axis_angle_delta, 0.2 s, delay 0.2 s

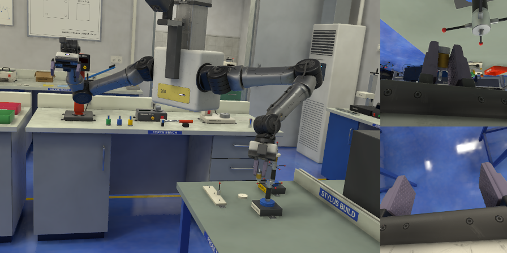R 504 -255 1203, 52 64 -57, 79 -61 4, 94. L 280 620 948, 36 17 -92, -44 90 0, 18. Base. Camera 1478 1315 1384, -74 -64 -21, -66 75 8

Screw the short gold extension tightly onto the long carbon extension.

right position: 0.0 0.0 0.0
left position: -1.8 0.3 0.6; rotation: 0.26 -0.36 0.90 17.8; gripper: 0.6
base: 0.0 0.0 0.0
